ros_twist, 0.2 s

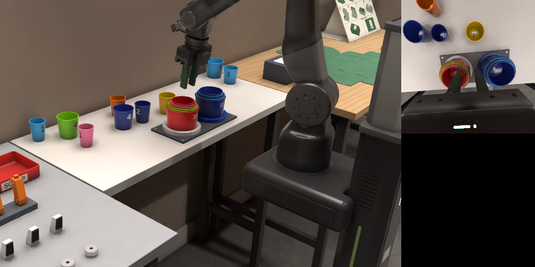R 454 25 938, 16 0 -99, 0 -100 0, 28. Base. Camera -489 1200 1478, 54 -72 -42, -78 -62 6

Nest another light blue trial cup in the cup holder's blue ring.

twist: {linear: {x: 0.106, y: -0.209, z: 0.000}, angular: {x: 0.00, y: 0.00, z: 0.00}}
gripper: {position: 0.028}
cmd_vel: {linear: {x: 0.000, y: 0.000}, angular: {z: 0.00}}
